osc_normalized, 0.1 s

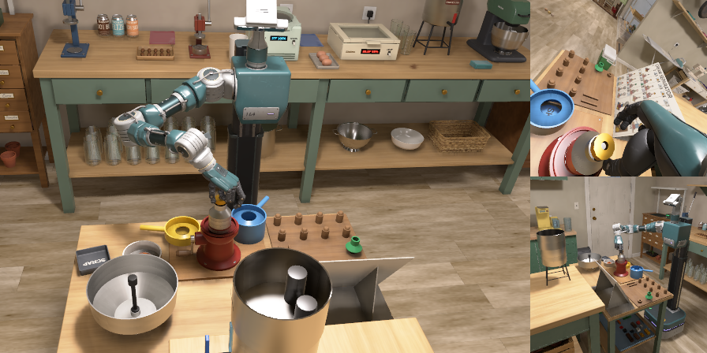R 531 -159 255, 1 0 -100, 34 94 0, 55, tips 15 10 124, 24 80 126, 6 80 125, -10 40 66, -22 39 60. Base. Camera 1783 -324 1209, -81 18 -56, 17 98 8

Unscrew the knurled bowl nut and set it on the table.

[0.002, 0.048, 0.002, 0.000, 0.000, 0.000, 0.12, 0.000, 0.000, 0.000, 0.000, 0.000, 0.000, 0.000, 0.000, 0.000, 0.000, 0.000, 0.000, 0.000, 0.000, 0.000, 0.000, 0.000, 0.000]
